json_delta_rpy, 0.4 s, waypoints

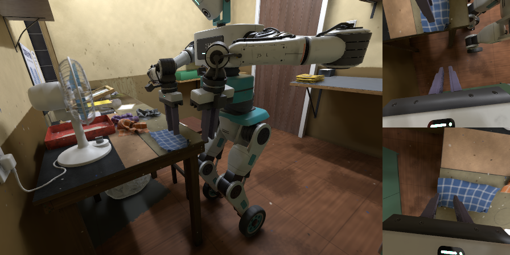R 410 83 832, 0 0 -100, -2 -100 0, 45. L 382 294 871, 0 -20 -98, -100 1 0, 16. Base. Camera 714 744 1134, -47 -79 -38, -84 53 -6

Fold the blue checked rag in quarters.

{"right": {"position": {"x": -1.0, "y": 3.3, "z": -65.5}, "rotation": {"roll": 0.0, "pitch": -0.2, "yaw": -1.1}}, "left": {"position": {"x": 0.8, "y": 1.7, "z": 0.7}, "rotation": {"roll": 0.2, "pitch": 0.2, "yaw": 0.5}}, "base": {"forward": -0.2, "left": 0.0, "turn_left": 0.0}}
